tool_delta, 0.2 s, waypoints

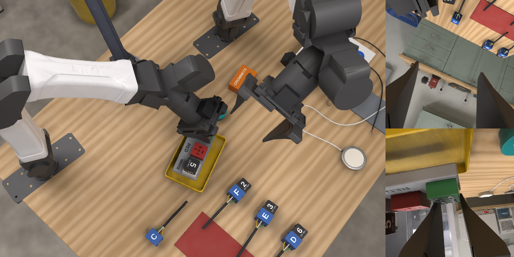R 46 851 310, 66 69 -30, 39 2 92, 25. L 114 658 264, -58 66 -47, 76 25 -59, 75. Camera 1724, 1 93 36, 100 -1 0

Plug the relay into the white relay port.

R499500502500499502490 L500500500499500501499
